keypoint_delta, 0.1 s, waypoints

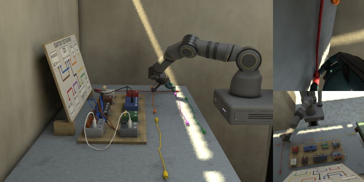R 239 465 1758, 77 63 -2, 3 0 100, 12, tips 14 22 90, 14 57 92, 5 37 62. Base. Camera 470, 0 26 97, 100 -1 0

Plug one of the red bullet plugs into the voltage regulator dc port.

R500501500500501495500501504t500498501i500500500m500499499 B500500500
